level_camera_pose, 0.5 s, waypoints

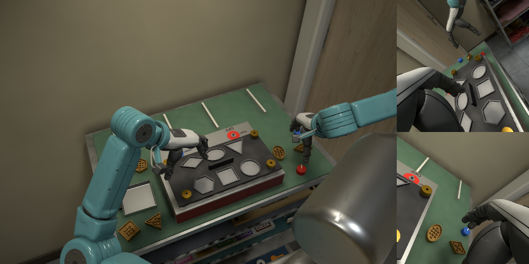R 271 702 600, 0 100 0, -5 0 100, 96, tips 15 -12 123, 24 106 124, 6 106 126. L -50 640 486, 0 100 1, -79 1 -61, 96, tips 15 11 123, 24 -101 126, 6 -106 125. Base. Camera 1683, -2 73 68, 100 3 0
R568675400500600500495500600096t500500500i500500500m500500500 L487660371500600501421501439096t500500500i500500500m500500500 B500500500

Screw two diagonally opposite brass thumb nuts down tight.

R562672404500600501467500594057t500526502i500473501m500478499 L487668370500600501444501417057t500473501i500519499m500522500
